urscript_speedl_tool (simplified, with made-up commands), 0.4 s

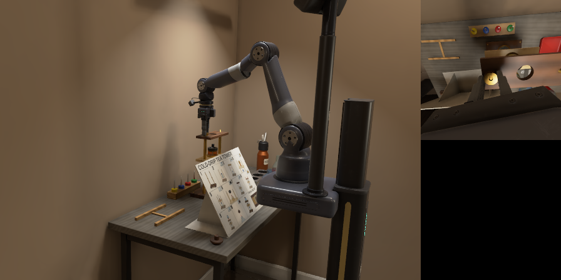R -16 284 1742, 0 100 0, 28 0 96, 29. Base. Camera 614, 0 18 98, 100 -3 0

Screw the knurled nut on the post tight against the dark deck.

speedl(in_tool([0.000, 0.002, 0.001, 0.01, 0.02, 2.23]), a=5)
rq_move(201)
set_base([0.000, 0.000, 0.000])
